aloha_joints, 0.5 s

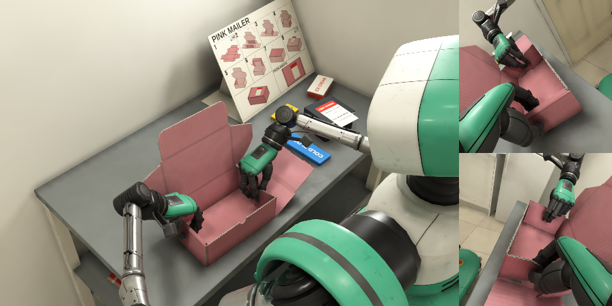R joints 33 29 -32 74 85 -82 -61, 453 -120 48, -22 17 -96, 15 98 14, 0, tips 14 41 123, 21 51 126, 2 52 124, -9 40 58, -21 40 52. L joints 44 35 -53 80 90 -69 -65, 472 98 58, -1 -7 -100, 0 100 -7, 17, tips 14 -32 123, 23 -65 125, 6 -64 125, -10 -42 58, -21 -40 53. Torso joints 378. Base. Camera -145 510 983, 55 -49 -67, -66 -75 0
[0.773, 0.615, -0.917, 1.393, 1.566, -1.204, -1.132, 0.18, 0.014, -0.032, 0.123, 0.023, -0.065, 0.125, 0.006, -0.064, 0.125, -0.010, -0.042, 0.058, -0.021, -0.040, 0.053, 0.580, 0.498, -0.566, 1.296, 1.484, -1.427, -1.073, 0.00, 0.014, 0.041, 0.123, 0.021, 0.051, 0.126, 0.002, 0.052, 0.124, -0.009, 0.040, 0.058, -0.021, 0.040, 0.052, 0.378, 0.000, 0.000, 0.000]

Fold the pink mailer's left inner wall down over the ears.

[0.773, 0.613, -0.918, 1.389, 1.565, -1.204, -1.133, 0.19, 0.015, -0.031, 0.124, 0.023, -0.066, 0.125, 0.006, -0.064, 0.125, -0.010, -0.041, 0.062, -0.021, -0.040, 0.056, 0.578, 0.494, -0.566, 1.282, 1.487, -1.429, -1.076, 0.00, 0.017, 0.066, 0.111, 0.019, 0.035, 0.119, 0.005, 0.042, 0.119, -0.009, 0.041, 0.057, -0.021, 0.042, 0.052, 0.378, 0.000, 0.000, 0.000]
